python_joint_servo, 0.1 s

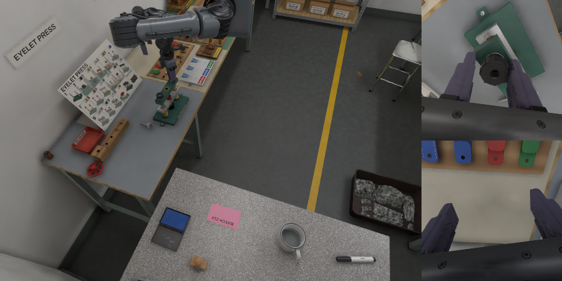R joints 18 -7 -7 91 -13 -111 21, 516 -139 935, 0 0 -100, 0 100 0, 94. L joints 103 33 -124 136 -64 -11 -140, 296 158 990, 1 0 -100, -54 84 -1, 42. Torso joints 514. Base. Camera -64 1172 1919, 9 -55 -83, -99 -12 -4
right.servo_j([0.317, -0.124, -0.120, 1.594, -0.225, -1.933, 0.364])
right.gripper.move(0.094)
left.servo_j([1.792, 0.582, -2.156, 2.377, -1.109, -0.196, -2.449])
left.gripper.move(0.042)
torso.move(0.514)
base.move(0.000, 0.000, 0.000)

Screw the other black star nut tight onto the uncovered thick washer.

right.servo_j([0.317, -0.124, -0.119, 1.597, -0.225, -1.936, 0.363])
left.servo_j([1.779, 0.591, -2.139, 2.374, -1.124, -0.194, -2.022])
torso.move(0.513)
